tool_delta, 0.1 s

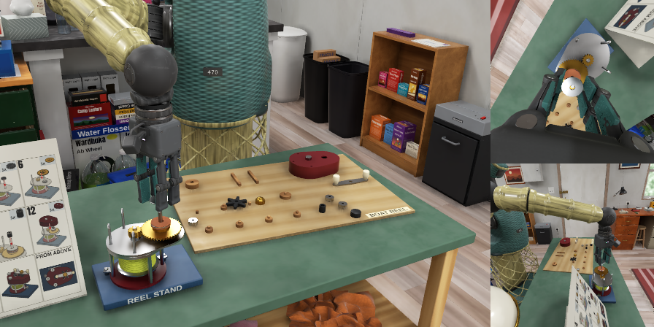R -153 447 820, 0 100 0, -76 0 64, 35. Camera 631, 1 42 91, 100 -2 0

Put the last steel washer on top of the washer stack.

R499500503500500500496
